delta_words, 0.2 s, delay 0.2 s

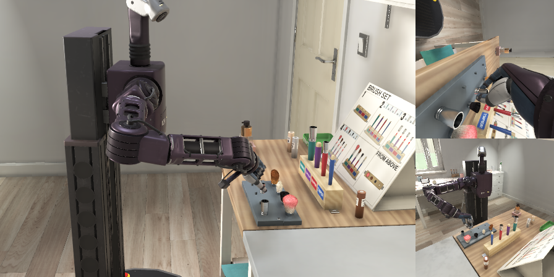R 153 570 1278, 63 77 15, -24 0 97, 3, tips 12 27 104, 13 48 106, 5 37 58, -8 34 51, -17 33 47. Base. Camera 637, 0 32 95, 100 -1 0

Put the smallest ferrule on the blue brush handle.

R right 64 up 70 away 12 tipaway 1 cw 4 close 3t500507498i501494498m500500499r499501499l500501499 B500500500
